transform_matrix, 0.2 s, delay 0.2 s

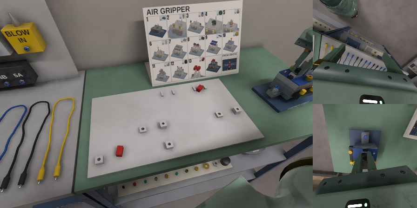R 308 -680 1000, 2 1 -100, 99 12 2, 14. L 268 411 1123, 0 0 -100, 0 100 0, 110. Base. Head -29 49. Camera 156 -38 1319, 58 -32 -75, -48 -88 0
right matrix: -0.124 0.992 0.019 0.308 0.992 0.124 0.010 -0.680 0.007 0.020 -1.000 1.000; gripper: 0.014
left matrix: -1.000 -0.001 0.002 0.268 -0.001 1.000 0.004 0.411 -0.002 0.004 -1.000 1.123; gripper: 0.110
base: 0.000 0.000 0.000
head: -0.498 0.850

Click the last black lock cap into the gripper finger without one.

right matrix: -0.124 0.992 0.020 0.308 0.992 0.124 0.010 -0.680 0.008 0.021 -1.000 0.989; gripper: 0.000
